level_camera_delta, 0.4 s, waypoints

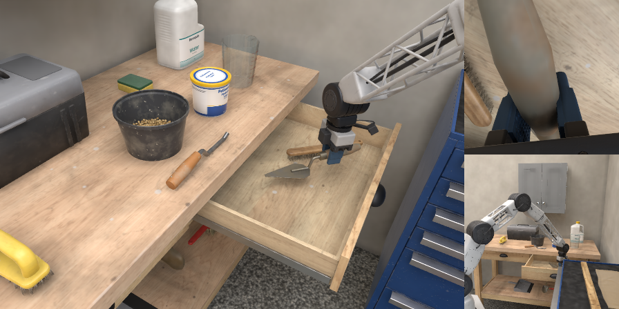R 320 635 863, 0 100 -1, 27 -1 -96, 25. Camera 1437, 3 60 80, 100 -5 0

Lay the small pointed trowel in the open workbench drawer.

R501535500500500501476
